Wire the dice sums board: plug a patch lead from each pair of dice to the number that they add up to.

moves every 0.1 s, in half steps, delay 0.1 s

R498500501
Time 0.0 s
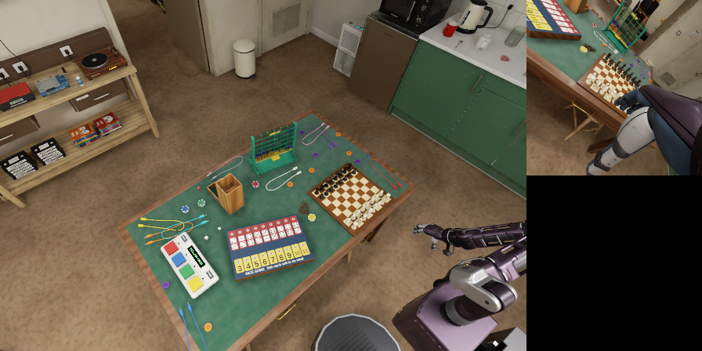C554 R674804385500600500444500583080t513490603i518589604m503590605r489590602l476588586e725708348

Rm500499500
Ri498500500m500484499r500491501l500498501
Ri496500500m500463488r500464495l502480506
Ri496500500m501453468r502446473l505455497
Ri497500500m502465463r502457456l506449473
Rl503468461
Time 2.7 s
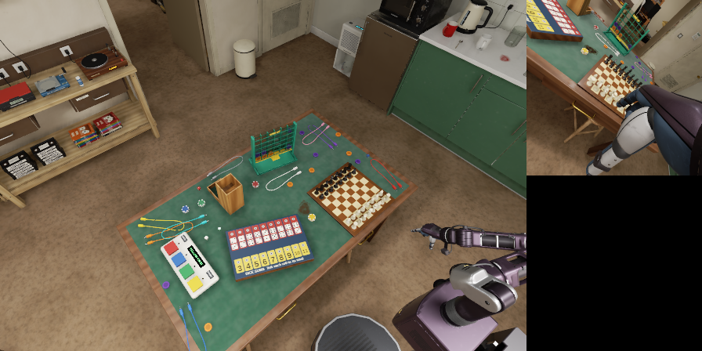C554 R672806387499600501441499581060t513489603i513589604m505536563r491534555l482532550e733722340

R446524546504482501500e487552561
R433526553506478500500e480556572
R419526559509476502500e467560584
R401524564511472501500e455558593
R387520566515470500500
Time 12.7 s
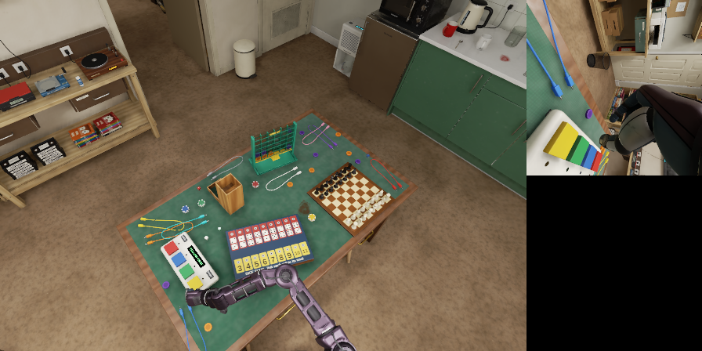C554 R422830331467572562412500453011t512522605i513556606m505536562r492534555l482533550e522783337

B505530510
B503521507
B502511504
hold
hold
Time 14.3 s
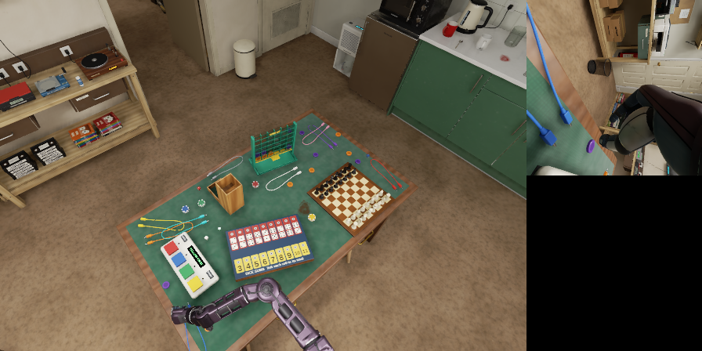C554 R410845318466572560413500451011t512522605i513556606m505536562r492534555l482533550e505792326

R497536490
hold
hold
R499500498
R499500498
R496512501
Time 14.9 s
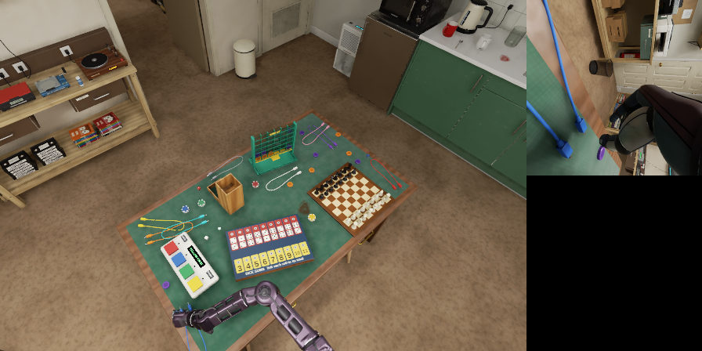C554 R409851317466572561413500451011t512522605i513556606m505536562r492534555l482533550e504799325

R494532508500498500500
R492550510
R494556508e495532489
R498550501
R499540498
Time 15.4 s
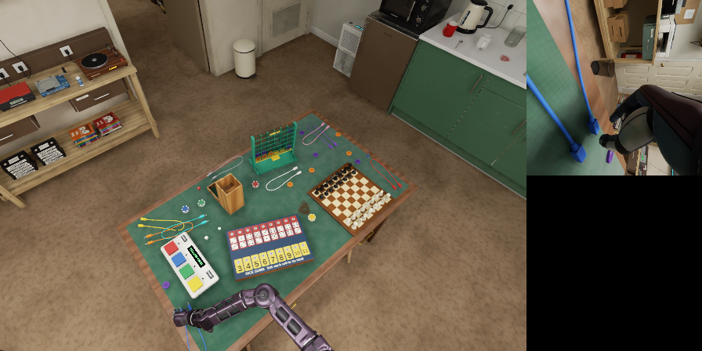C554 R408860319465572560413500450011t512522605i513556606m505536562r492534555l482533550e503804323

R501526498
R500512500
hold
hold
Rt501506500i501494500
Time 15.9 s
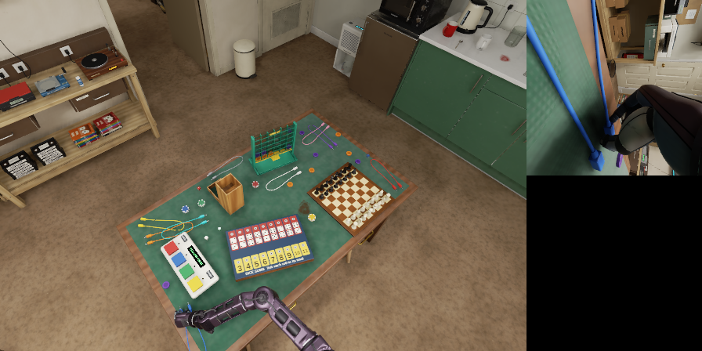C554 R408865319465572560413500450011t512522605i512556605m505536562r492534555l482533550e502808322

hold
Ri501494500
Rt501505500i501492500
R502504499t500505500i501491499
Rt500505500i501490499
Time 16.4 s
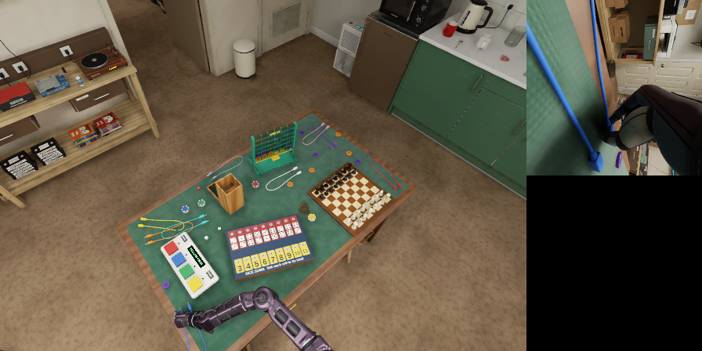C554 R407865318465572560414499450003t512529605i512553607m505536562r492534555l482533550e502808322

Rt500502499i501490498
Rt501506498i502488497l500500499
Rt502511496i503483494m500500498r500500497l500500498
Rt502516494i503481492m500500497l501500498
Rl501500498
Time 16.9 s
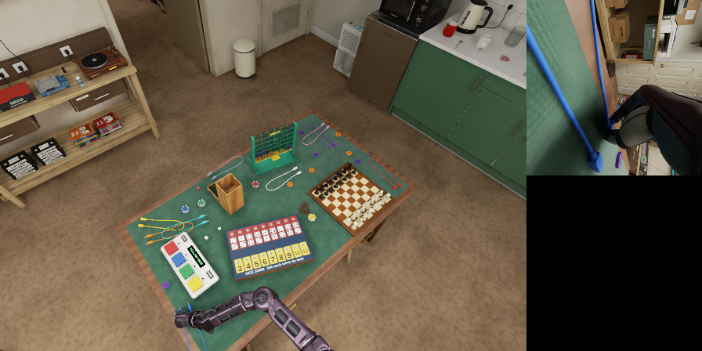C554 R407865318464572560414499450000t513530605i513550607m505537561r492534554l482533549e502808322

Ri504481493m500500497r500500498l501500498
Rr500500498
Rm500500497r500500498l500500498
hold
Rm500500497r500500498l500500498
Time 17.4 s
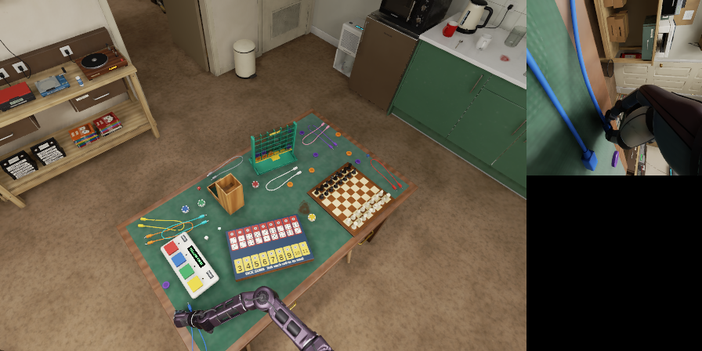C554 R407863318464571560414499450000t507532603i523543605m505537557r492534551l482533546e502807322

hold
hold
Rt509512497i494491496m500501498r500501498l500501499
hold
Ri496491495l500501499
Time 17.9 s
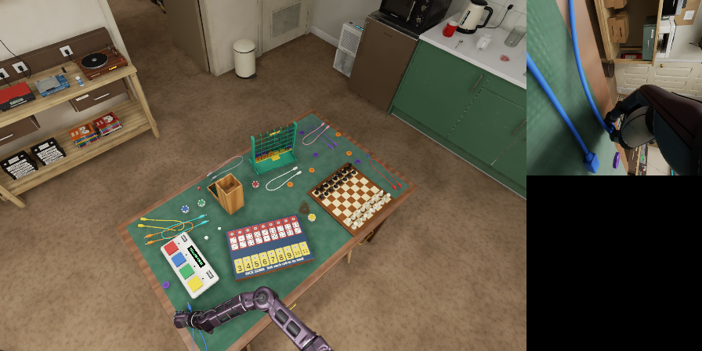C554 R407864318464572560414499450000t502534602i519541605m505537554r492534548l482534544e502807322

Ri499489495r499501499l500501499
hold
hold
hold
Rr500501500
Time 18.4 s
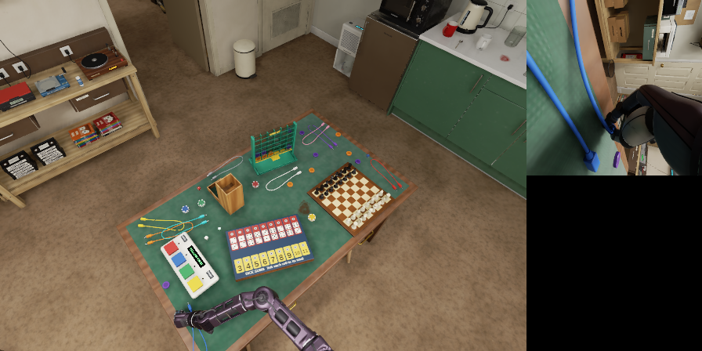C554 R407864318464571560414499450000t502536602i520540604m505538553r491535547l482535543e502807322

Rt512504499i496495497m500500502r500500501l500500501
Rt510493502i495506500m500500505r500499505l501499504
Rt509488502i495515501m500499509r500498507l500499504
Rt512491502i497517501m500499507l500499503
Rt510495500i497517501r500500504
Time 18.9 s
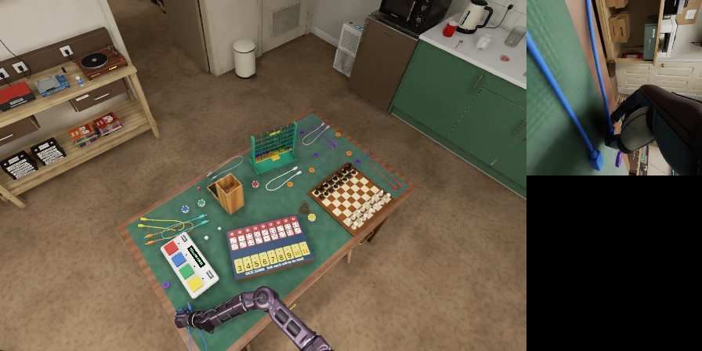C554 R408865318465572560413500450005t508524604i515547604m505537560r491534553l482534547e502808322

Rt505498500i496514501r500500502l500500501
Rt501500500i497511501m500500501l500500501
R499500498l500500501
R500484500t502506499i501496499m499500500l501499502
R501468498t502511497i502488498m500500498r500500498l501500500
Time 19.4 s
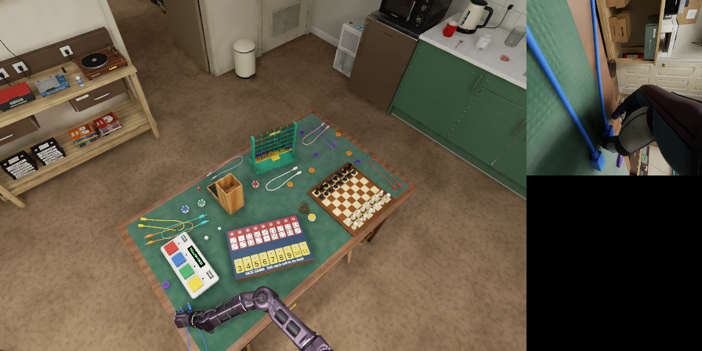C554 R408865318465572560413500450016t512521604i511563605m505536562r491534555l481534548e502808322

R504450493t502515496i503484497m500500497l501501498
R507444488t501511497r500500497l501500498
R507444488t499492503i499506502m500500502r500500501l500499502
R505454488t498487504i498508503m500500502l500500501
R502474493t499488503l500500501
